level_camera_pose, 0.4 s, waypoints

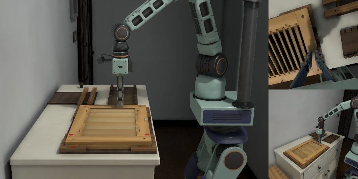R -53 434 1481, 0 100 0, -2 0 100, 13. Base. Camera 480, 0 25 97, 100 -1 0
R487608620500600500498500600013 B500500500

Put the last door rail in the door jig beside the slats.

R485602622500600500493500600029
